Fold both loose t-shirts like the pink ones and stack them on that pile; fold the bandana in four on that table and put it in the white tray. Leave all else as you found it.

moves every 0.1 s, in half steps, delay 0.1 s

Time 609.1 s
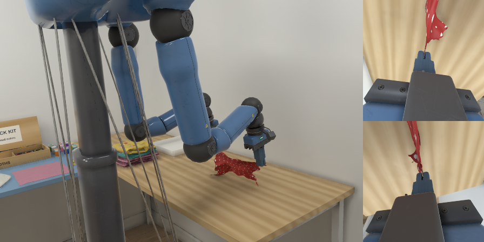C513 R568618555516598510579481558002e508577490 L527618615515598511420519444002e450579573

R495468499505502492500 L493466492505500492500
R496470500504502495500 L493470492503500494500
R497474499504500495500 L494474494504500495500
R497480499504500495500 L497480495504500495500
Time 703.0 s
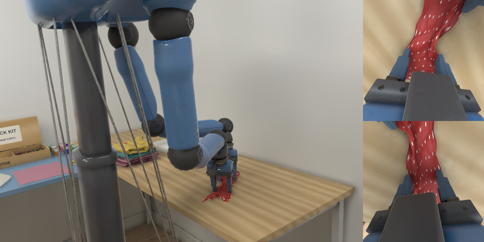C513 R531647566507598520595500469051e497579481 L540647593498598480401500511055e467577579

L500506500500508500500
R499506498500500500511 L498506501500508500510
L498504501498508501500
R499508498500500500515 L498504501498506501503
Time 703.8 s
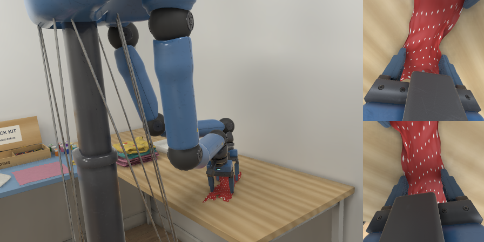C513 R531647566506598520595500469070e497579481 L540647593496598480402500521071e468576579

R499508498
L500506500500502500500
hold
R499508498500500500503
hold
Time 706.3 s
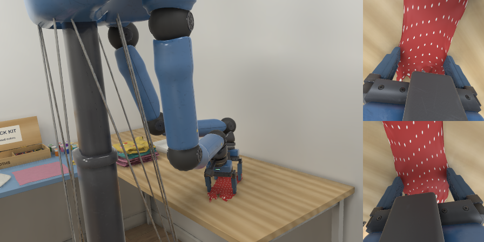C513 R531647566507598520595500468093e497579481 L540647595493598480405500531093e470576580

L502506503500502500500
hold
hold
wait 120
R498498497 L501496502
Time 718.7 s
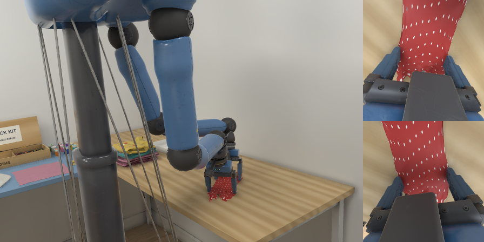C513 R531647566507598521595500467093e497579480 L540647595493598480405500533093e471576580

R499484498 L501482502
R502466503500498500500 L501464502
R503454510500494500486 L500456504498502501487
R503460521500490500500 L501462509498504501500
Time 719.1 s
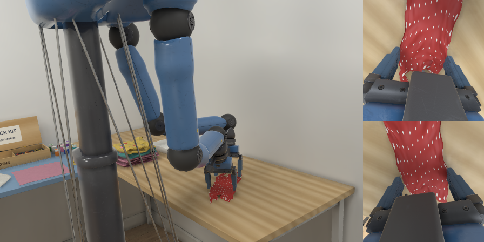C513 R531642566507598520595500469093e496579480 L541642595493598480406500533093e470576580

R505474532502484499460 L504474514498504501460
R507486540502478499460 L504486519497506502460
R510494545504476500472 L505494520494506501460
R511500542504478500500 L504502519496506500473
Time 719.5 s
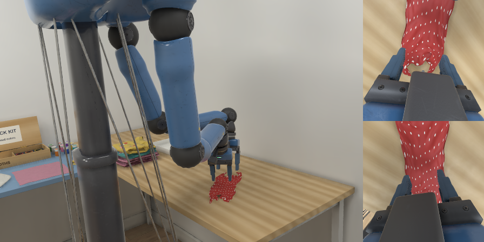C513 R532637573504597522598500482049e499579485 L541637598491597478407500537066e472575581

R507504535502480499500 L505504516498504501500
R504504526502484499500 L502504511498504501500
R504504519502490499500 L500504507
hold
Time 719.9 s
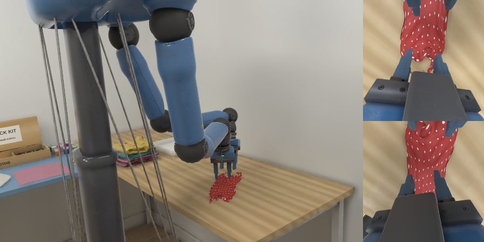C513 R534638580501597524600500496042e502577492 L542638602490597476408500540046e475574584

R499500503
hold
L500500500
R500502500
R500504500501498502500 L500504500
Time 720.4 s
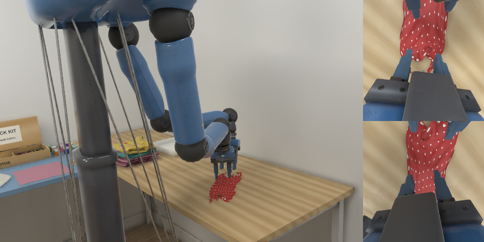C513 R534638581501597525600499496042e502577493 L542638602490597476408500540046e475574584

R500508500 L501510497
R501514502 L500514496498498501500
R501518502502500499500 L497518495499498503503
R500520500 L498520497
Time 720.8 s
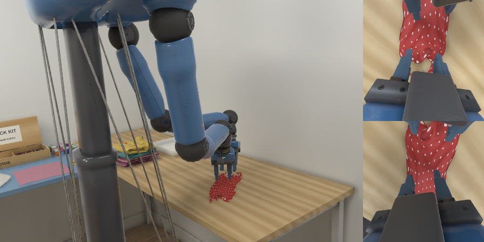C513 R534641581500597525600500497042e502577493 L542641601490596476408500539046e475574584

R500520500503500501500 L499520498500498500500
R500516500 L500518500
R500514500500500500500 L500516500
R500512500 L500512500
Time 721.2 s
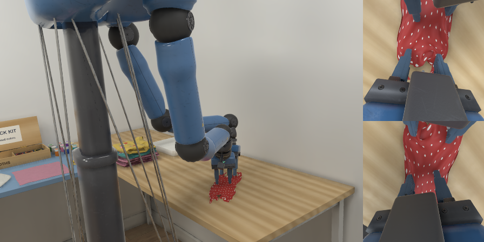C513 R534645581500596526600500497042e502577493 L542645601489596476408499538049e476574584

R500508500 L500508500
hold
L499500498
L499500498500500500497
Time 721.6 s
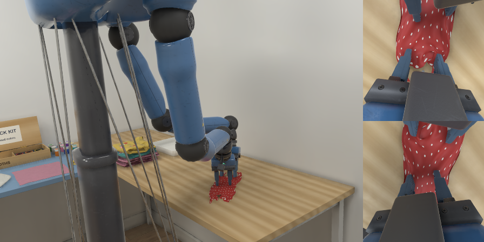C513 R534646582500597526600500497042e502577494 L542646601490596476408500538049e476574584

hold
L500500500500500500496
L500498500500500500508
L500498500500500500503
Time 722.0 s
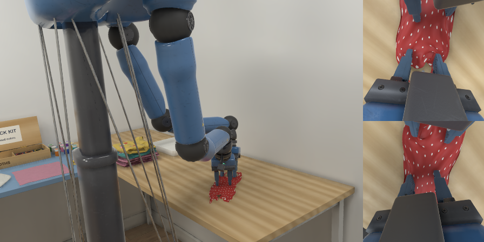C513 R534646581500597526600500497042e502577494 L542646601489596476408500538045e476574584

hold
hold
R498504501 L499504498
R498510501 L497508499
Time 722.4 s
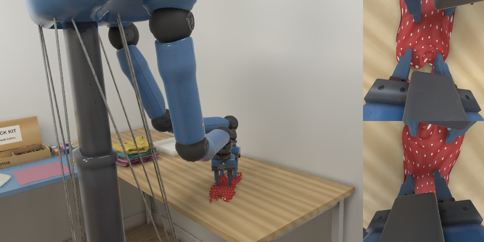C513 R534646581500597526600500497042e502577494 L542646601490596476408500538048e476574584

R498510501 L497508499
R500510500
R500508500
hold
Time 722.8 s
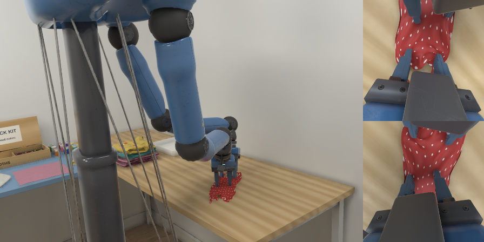C513 R534647582501596526600500497042e503577494 L541647601490596476408500538048e476574584

R500506500 L500506500
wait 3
R500506500500500500503 L500506500500500500500
R500506500500502500503 L499506503
R500506500500506500506 L500504504500498500505
